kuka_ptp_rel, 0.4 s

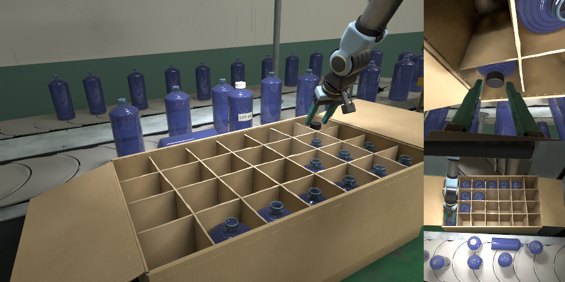R joints 65 49 3 94 -26 4 25, 476 -767 101, 25 -50 -83, 90 44 0, 43. Torso joints 769. Camera 471 110 390, 36 -85 -39, -93 -37 -5

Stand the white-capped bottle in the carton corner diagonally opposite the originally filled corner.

PTP_REL {A1 3.00, A2 -5.25, A3 9.00, A4 -3.56, A5 -2.96, A6 11.89, A7 0.16}
GRIP(52.3)
